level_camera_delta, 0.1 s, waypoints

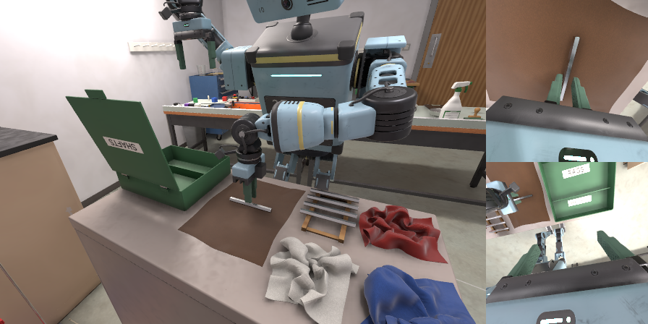R -148 24 770, 0 100 0, -88 0 47, 110. L 4 381 549, 0 100 0, 48 0 88, 19. Base. Camera 420, -2 44 90, 100 5 0

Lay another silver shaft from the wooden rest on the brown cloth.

R500500500 L529479490499500499507 B500501500
